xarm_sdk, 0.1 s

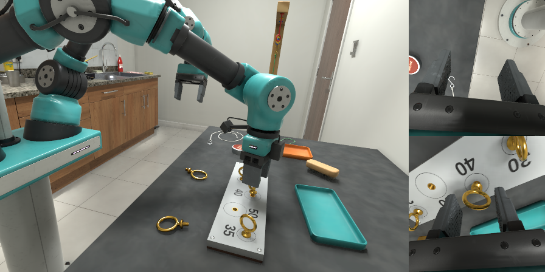R 771 1 75, -1 1 -100, 30 95 0, 47. L 519 227 200, 0 -38 -92, -100 0 0, 67. Camera 773 -498 331, -24 91 -33, 96 28 6
right.set_servo_cartesian([771.2, 1.0, 75.3, 179.8, -0.6, 162.5])
right.set_gripper_position(428)
left.set_servo_cartesian([518.7, 227.2, 200.4, -179.8, -22.4, -89.9])
left.set_gripper_position(610)

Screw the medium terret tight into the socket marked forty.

right.set_servo_cartesian([771.1, 1.1, 74.6, 179.7, -0.4, 188.3])
left.set_servo_cartesian([518.8, 227.1, 200.4, -179.8, -22.4, -89.9])
